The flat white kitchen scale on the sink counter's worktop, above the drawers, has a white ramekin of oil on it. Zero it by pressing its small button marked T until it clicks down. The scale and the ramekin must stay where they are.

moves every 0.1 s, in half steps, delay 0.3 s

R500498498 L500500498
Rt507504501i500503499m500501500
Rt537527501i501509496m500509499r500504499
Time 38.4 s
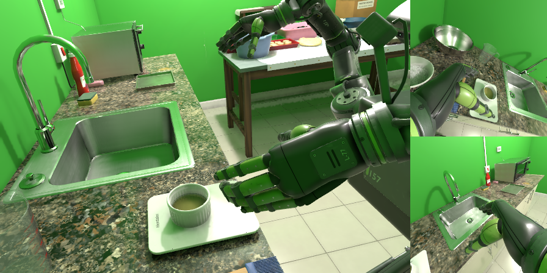C528 R517544454437566459437487577096t515488623i521606624m504606625r487607622l472604602e609559498 L513557336457548577581484556096t515512623i521394624m504394625r487393622l472396602e548593270

Rt557557487i503525486m500522495r499513495l497504497
Rt548581466i505530479m500538483r497528485l494509493
Rt508585454i504527478m500534480r496530480l490516486
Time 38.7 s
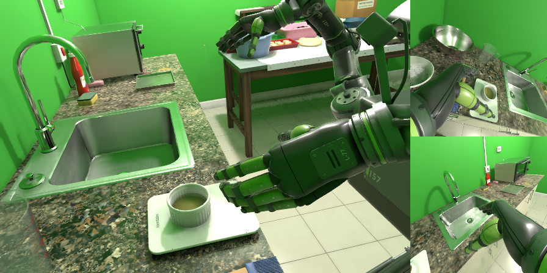C528 R517544454437566459437487577096t517489623i521606624m504606625r487607622l472604602e609559498 L513557336457548576581484556096t515512623i521394624m504394625r487393622l472396602e548593270

Rt485559465i503515485m501521484l491516485
Rt481530481i501505495m501508492r498509492l495507493
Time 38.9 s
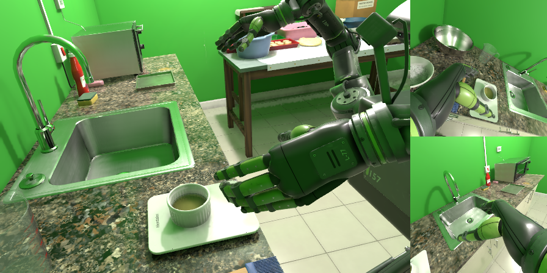C528 R517544454437566459437487577087t554514623i522616620m504618624r487612620l471605602e609559498 L513557336457548576581484556096t515512623i521394624m504394625r487393622l472396602e548593270

Rt489509495i499500500m500501499l498502497
Rt496494506i493476518m499479514r500489509l499498501
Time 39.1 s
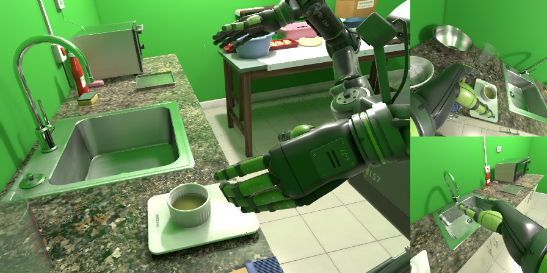C528 R517544454437566459437487577052t578573593i525635606m504645610r485634608l466612597e608559498 L513557336457548576581484556096t515512623i521394624m504394625r487393622l472396602e548593270

Rt493478512i491442526m499426519r502449521l502477512
Rt484465511i493422518m501400484r505410499l510438506
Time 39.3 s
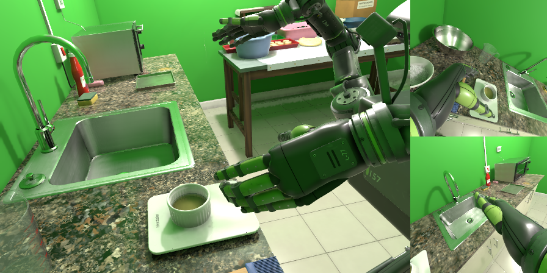C528 R517544454437566459437487577031t563600576i526640602m505652604r483642600l462620590e608559498 L513557336457548576581484556096t515512623i521394624m504394625r487393622l472396602e548593270

Rt471457500i497439505m503423455r506417459l515426475
Rt473464496i500467497m502468456r506455447l511452456
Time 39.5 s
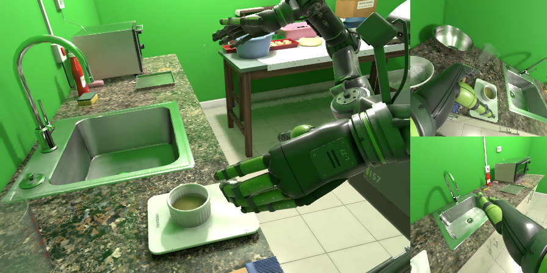C528 R517544454437566459437487577024t558600578i523633608m504646609r483640603l462617592e609559498 L513557336457548576581484556096t515512623i521394624m504394625r487393622l472396602e548593270

Rt481478494i501490498l507485468
Rt491490497i501497499m500499494l503499487
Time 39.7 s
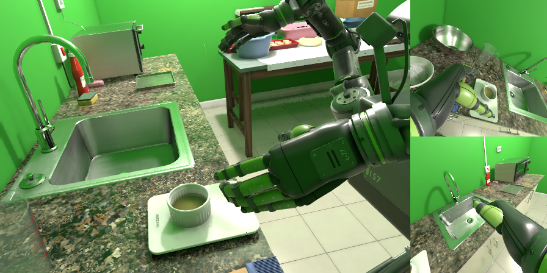C528 R517544454437566459437487577000t550581588i516583629m504575619r484585619l466587605e608559498 L513557336457548576581484556096t515512623i521394624m504394625r487393622l472396602e548593270

Rt496497497i500498499m500500498l501500495
R499502488502496502500t498498498i500496499
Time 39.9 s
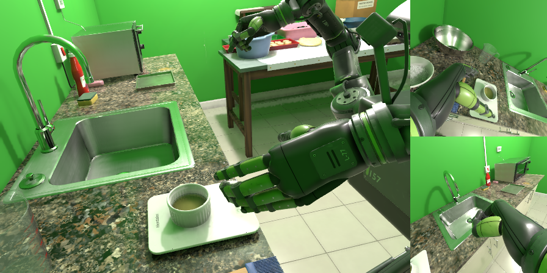C528 R517544454437566459437487577000t531555585i516554626m506544580r490541577l475539574e609559498 L513557336457548576581484556096t515512623i521394624m504394625r487393622l472396602e548593270

R495506474506488503500i500496499
R492512461511480507500i500497499
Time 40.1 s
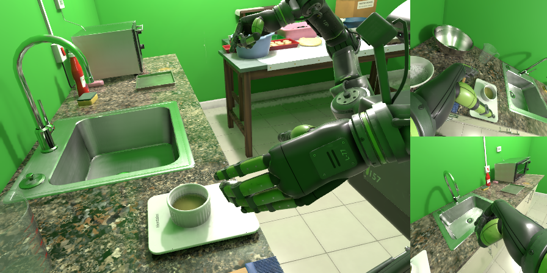C528 R517544454437566459437487577000t523546582i517552626m506543575r490540567l477538563e609559498 L513557336457548576581484556096t515512623i521394624m504394625r487393622l472396602e548593270

R489518449515472510500i500499500
R488522441517468510500
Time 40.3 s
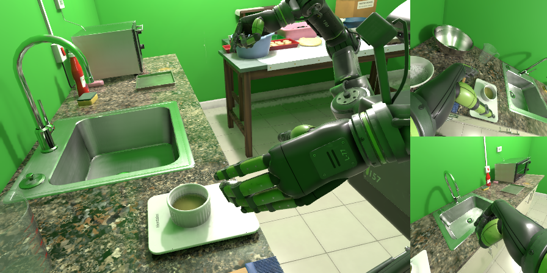C528 R517544454437566459436486576000t521545581i517550625m506543574r490540566l478538560e608560498 L513557336457548576581484556096t515512623i521394624m504394625r487393622l472396602e548593270

R488524441517468510500
R488526441517468510500
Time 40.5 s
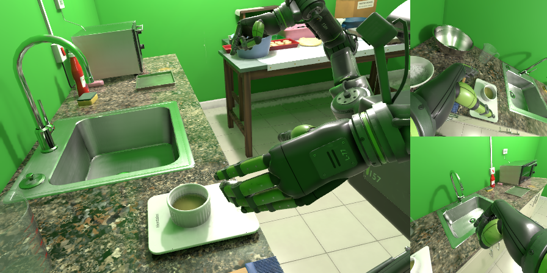C528 R516545450439567457431482570000t521544580i517547624m506543574r490540566l478538560e606561499 L513557336457548576581484556096t515512623i521394624m504394625r487393622l472396602e548593270

R488524441517468512500
R488524441517468512500
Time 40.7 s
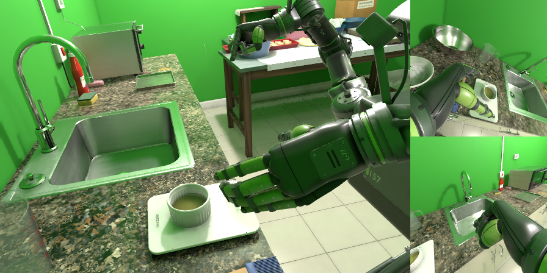C528 R515548444441567455424475560000t521544580i517547624m506543574r490540566l478538560e602564500 L513557336457548576581484556096t515512623i521394624m504394625r487393622l472396602e548593270

R488526441517466510500
R488528441517466510500
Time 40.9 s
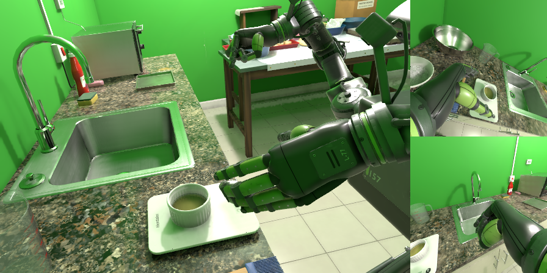C528 R514551437444568452419468549000t521544580i517547624m506543574r490540566l478538560e598567502 L513557336457548576581484556096t515512623i521394624m504394625r487393622l472396602e548593270

R490528443515468510500
R490528443515468510500
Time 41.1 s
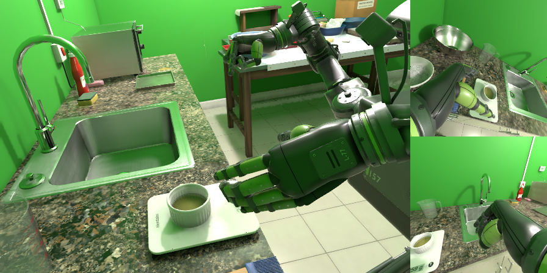C528 R512554431447569450415461536000t521544580i517548624m506543574r490540566l478538560e593569503 L513557336457548576581484556096t515512623i521394624m504394625r487393622l472396602e548593270

R488530443517468512500
R488532445517468512500
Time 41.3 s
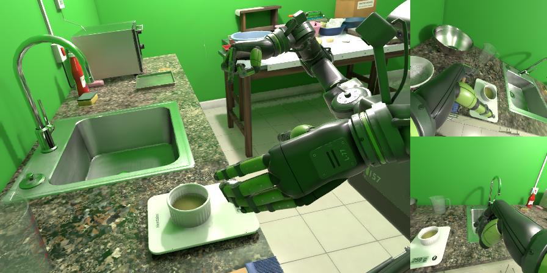C528 R511557425451570448413456522000t521544580i517548624m506543574r490540566l478538560e588572503 L513557336457548576581484556096t515512623i521394624m504394625r487393622l472396602e548593270

R490532445515468510500e418556486
R490532445515468510500e414560483
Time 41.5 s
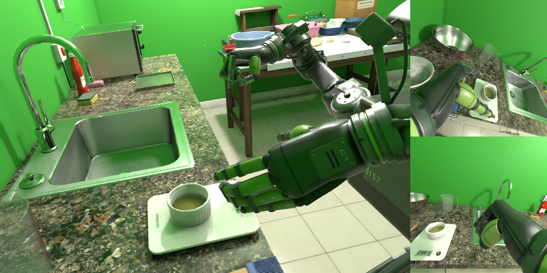C528 R510561419455572447413452509000t521544580i517548624m506543574r490540566l478538560e583574503 L513557336457548576581484556096t515512623i521394624m504394625r487393622l472396602e548593270

R488534447517468512500e429550477
R491536449517468512500
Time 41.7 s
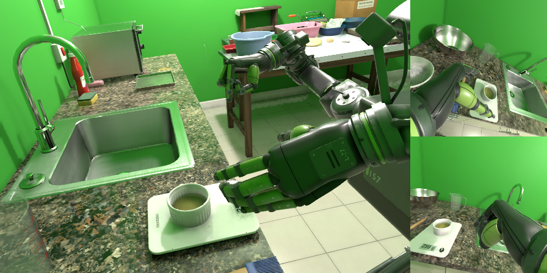C528 R509564413458573446415448495000t521544580i517548624m506543574r490540566l478538560e576578503 L513557336457548576581484556096t515512623i521394624m504394625r487393622l472396602e548593270

R493540450517468510500
R493542452517470510500
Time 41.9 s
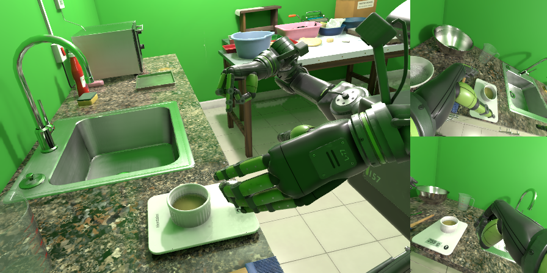C528 R508568407462575446418445482000t521544580i517548624m506543574r490540566l478538560e566585500 L513557336457548576581484556096t515512623i521394624m504394625r487393622l472396602e548593270

R491544455517470512500 L502498498
R492546459517468512500
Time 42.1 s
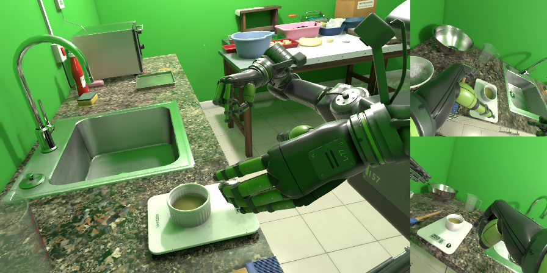C528 R507573402465577446424443468000t521544580i517548624m506543574r490540566l478538560e560590498 L513557336457548576581484556096t515512623i521394624m504394625r487393622l472396602e548593270

R494550462517468510500
R497548468515470510500
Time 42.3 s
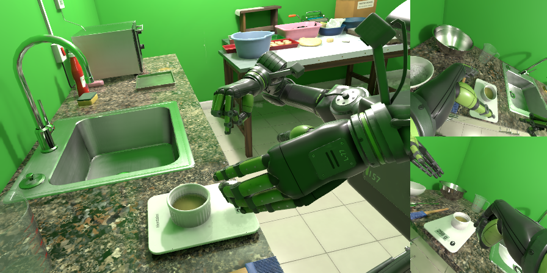C528 R506578396468579448431443456000t521544580i517548624m506543574r490540566l478538560e554594495 L513557336457548576581484556096t515512623i521394624m504394625r487393622l472396602e548593270

R497546474513472511500
R498538480511478509500
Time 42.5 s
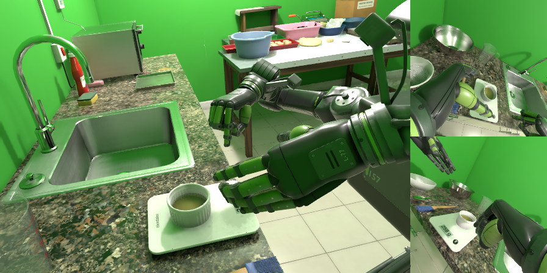C528 R505583392471581449439444444000t521544580i517548624m506543574r490540566l478538560e551598492 L513557336457548576581484556096t515512623i521394624m504394625r487393622l472396602e548593270

R501530486509484505500
R501516494506490503500
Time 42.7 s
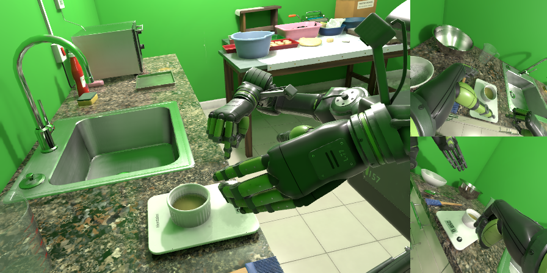C528 R504589388474583451449445434000t521544580i517548624m506543574r490540566l478538560e548601490 L513557336457548576581484556096t515512623i521394624m504394625r487393622l472396602e548593270

hold
hold
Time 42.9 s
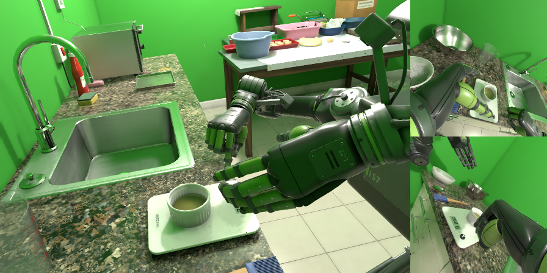C528 R504593386475584453457446427000t521544580i517548624m506543574r490540566l478538560e547603489 L513557336457548576581484556096t515512623i521394624m504394625r487393622l472396602e548593270

hold
hold
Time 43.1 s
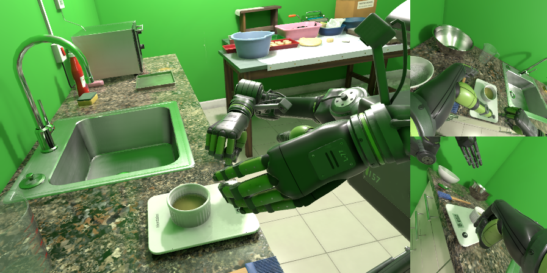C528 R503596386476585454460448424000t521544580i517548624m506543574r490540566l478538560e547604488 L513557336457548577581484556096t515512623i521394624m504394625r487393622l472396602e548593270

hold
R504496498
hold
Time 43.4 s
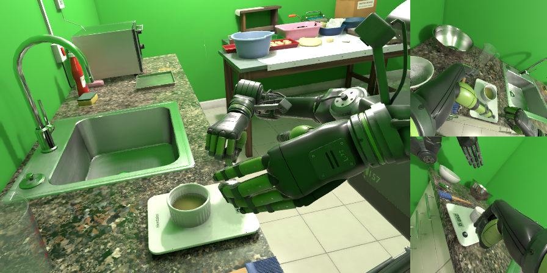C528 R503596386476585454461448424000t521544580i517548624m506543574r490540566l478538560e546604488 L513557336457548577581484556096t515512623i521394624m504394625r487393622l472396602e548593270

hold
R502500500
R504512498
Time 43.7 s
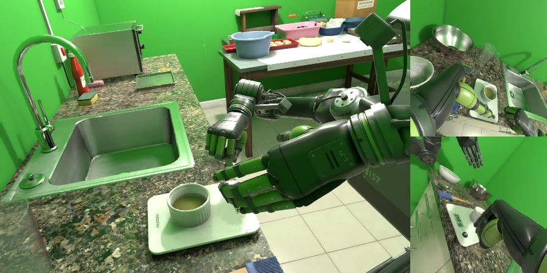C528 R504595386476585454461448424000t521544580i517548624m506543574r490540566l478538560e546604488 L513557336457548577581484556096t515512623i521394624m504394625r487393622l472396602e548593270

R507524493
R507530493
R506530497
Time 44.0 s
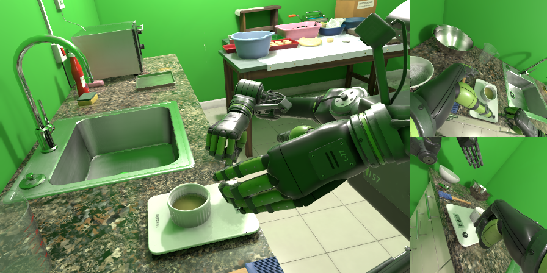C528 R504596386476585454461448424000t521544580i517548624m506543574r490540566l478538560e546604488 L513557336457548577581484556096t515512623i521394624m504394625r487393622l472396602e548593270

R504526500
R502522500
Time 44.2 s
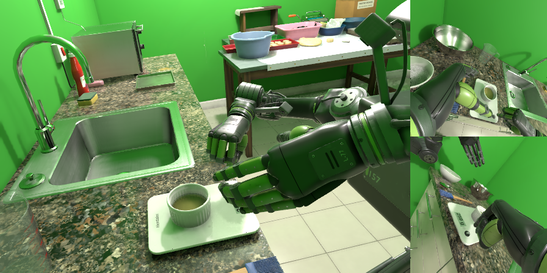C528 R504598385476585454461448424000t521544580i517548624m506543574r490540566l478538560e547605489 L513557336457548577581484556096t515512623i521394624m504394625r487393622l472396602e548593270

R502518498
R502514498
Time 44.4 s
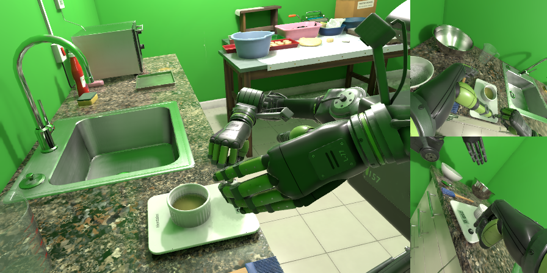C528 R505602385476585454461448424000t521544580i517548624m506543574r490540566l478538560e549606489 L513557336457548577581484556096t515512623i521394624m504394625r487393622l472396602e548593270

R502508500
R502506500
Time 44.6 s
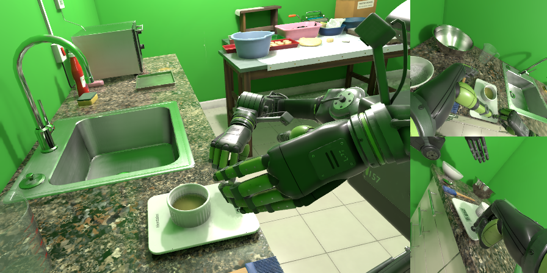C528 R505605385476585454461448424000t521544580i517548624m506543574r490540566l478538560e550607490 L513557336457548577581484556096t515512623i521394624m504394625r487393622l472396602e548593270

hold
hold
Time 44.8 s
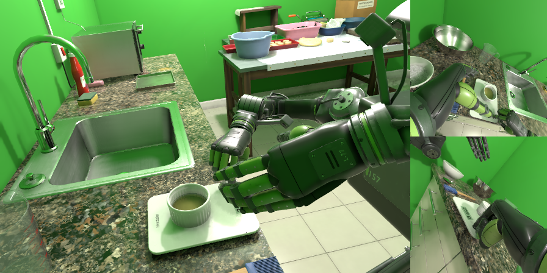C528 R505606385476585454461448424000t521544580i517548624m506543574r490540566l478538560e551607490 L513557336457548577581484556096t515512623i521394624m504394625r487393622l472396602e548593270

R502480500500504496500
R506454501497510494500
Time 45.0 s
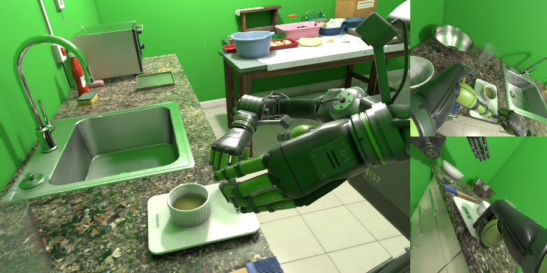C528 R505606385476585453461447424000t521544580i517549625m506543574r490540566l478538560e551607490 L513557336457548577581484556096t515512623i521394624m504394625r487393622l472396602e548593270

R515424510495516492500
R527408523495520488500
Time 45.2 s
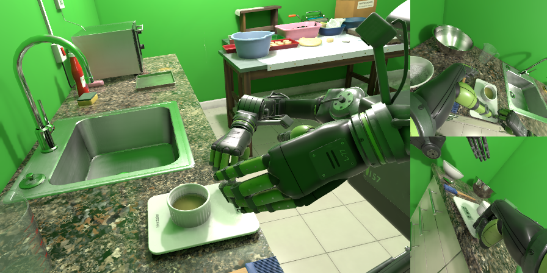C528 R505606385476585454460448425000t521544580i517549625m506543574r490540566l478538560e551607490 L513557336457548577581484556096t515512623i521394624m504394625r487393622l472396602e548593270

R540410536495520488500
R549422545495520488500
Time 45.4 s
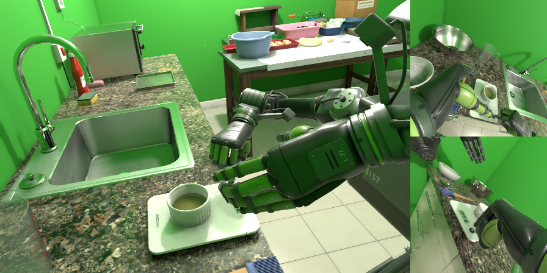C528 R505600385476585453455448427000t521544580i517548625m506543574r490540566l478538560e550606490 L513557336457548577581484556096t515512623i521394624m504394625r487393622l472396602e548593270

R549440543495518490500
R540458536497514492500
